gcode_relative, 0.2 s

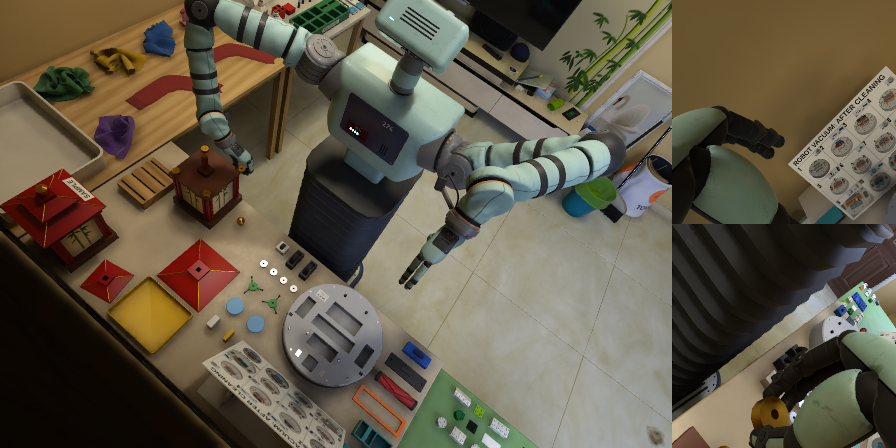R 224 -310 239, 1 0 -100, -21 98 0, 18, tips 12 22 104, 20 52 105, 6 53 105. L 365 292 641, 1 0 -100, -100 -1 -1, 81, tips 13 10 103, 18 -89 104, 3 -90 105. Base. Camera 816 234 1320, -51 -15 -85, -59 77 22

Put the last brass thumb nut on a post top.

T1 G91 G1 X-2.5 Y-14.4 Z1.8 A0.4 B-0.4 C13.6 S2.9
